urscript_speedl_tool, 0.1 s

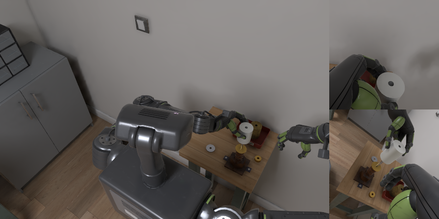R 407 878 561, 1 100 1, -77 0 63, 52, tips 15 13 124, 24 80 125, 6 81 125, -10 40 66, -22 39 60. L 259 890 674, 72 66 -23, -31 1 -95, 47, tips 16 -15 124, 24 -77 125, 7 -76 125, -10 -42 56, -22 -42 51. Base. Camera 1146, -5 74 67, 100 7 0

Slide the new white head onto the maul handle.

speedl(in_tool([0.000, 0.000, 0.000, 0.00, 0.00, 0.00]), a=5) # right
rq_move(117) # right
set_thumb([0.000, 0.000, 0.000]) # right
set_index([0.000, 0.000, 0.000]) # right
set_middle([0.000, 0.000, 0.000]) # right
set_ring([0.000, 0.000, 0.000]) # right
set_little([0.000, 0.000, 0.000]) # right
speedl(in_tool([-0.090, 0.000, 0.070, 0.08, -0.07, -0.04]), a=5) # left
rq_move(171) # left
set_thumb([0.000, 0.000, 0.000]) # left
set_index([0.000, 0.000, 0.000]) # left
set_middle([0.000, 0.000, 0.000]) # left
set_ring([0.000, 0.000, 0.000]) # left
set_little([0.000, 0.000, 0.000]) # left
set_base([0.000, 0.000, 0.00])
